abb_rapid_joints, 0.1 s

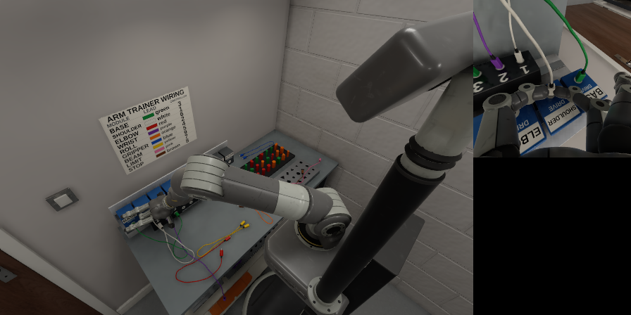R joints -54 57 -33 104 -35 -39 25, 674 365 176, 53 45 -72, -2 86 52, 6, tips 0 -18 156, 30 116 164, 0 12 160, -30 115 166. Torso joints 964. Base. Camera -52 457 1084, 55 -50 -67, -68 -73 -2
MoveAbsJ [-53.9,57.1,-33.3,104.3,-35.4,-39.3,24.8], vmax, fine, tool0;
g_MoveTo 6.2;
Set_thumb [0.0,-17.6,156.4];
Set_index [30.3,115.6,163.9];
Set_middle [0.0,11.9,160.0];
Set_ring [-30.3,114.6,165.5];
Set_torso [963.8];
Set_base [0.0,0.0,0.0];

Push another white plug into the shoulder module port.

MoveAbsJ [-53.5,57.4,-33.1,103.6,-36.0,-39.1,25.2], vmax, fine, tool0;
g_MoveTo 0.0;
Set_thumb [0.0,-0.9,147.5];
Set_index [30.3,107.6,168.9];
Set_middle [0.0,-17.1,140.0];
Set_ring [-30.3,107.6,170.5];
